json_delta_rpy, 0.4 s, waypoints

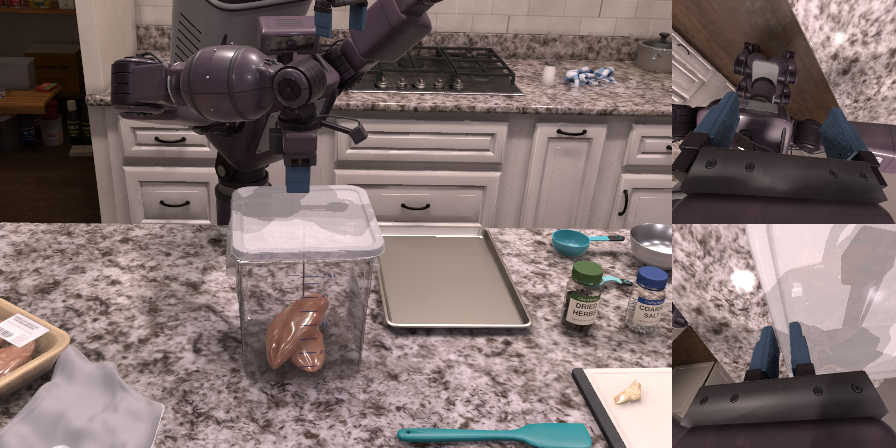R 694 -448 265, -1 0 -100, 76 -65 -1, 16. L 452 -82 434, 0 0 -100, 0 -100 0, 94. Camera 1525 -1278 782, -59 67 -45, 73 68 3

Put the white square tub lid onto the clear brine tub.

{"right": {"position": {"x": -5.2, "y": -2.4, "z": -9.5}, "rotation": {"roll": -0.7, "pitch": -0.9, "yaw": 0.0}, "grip": 0.10}, "left": {"position": {"x": -0.1, "y": -0.1, "z": 0.0}}}
